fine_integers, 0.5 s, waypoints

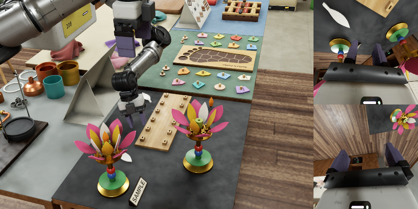R 469 -389 650, 0 0 -100, 0 100 0, 94. L 315 -68 163, 28 -14 -95, 93 29 23, 40. Base. Camera 761 -1086 975, -28 78 -55, 95 31 -5
46901,-38856,64994,-8,-31415,1,9400,31507,-6764,16254,16982,22603,801,3962,0,0,0

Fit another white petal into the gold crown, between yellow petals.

46906,-38855,64987,-7,-31419,4,9400,27513,-10669,7226,7571,25415,-1473,3962,2,4,1
